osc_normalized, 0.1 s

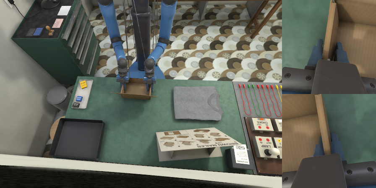R 512 -111 25, 53 -5 -85, -3 -100 4, 14. L 517 111 33, 53 5 -85, -4 -100 -8, 28. Base. Camera 1070 141 1088, -44 -9 -90, -8 100 -6

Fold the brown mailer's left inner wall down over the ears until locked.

[0.000, 0.000, 0.000, 0.000, 0.000, 0.000, 1.00, 0.000, 0.000, 0.000, 0.000, 0.000, 0.000, 0.99, 0.000, 0.000, 0.000]
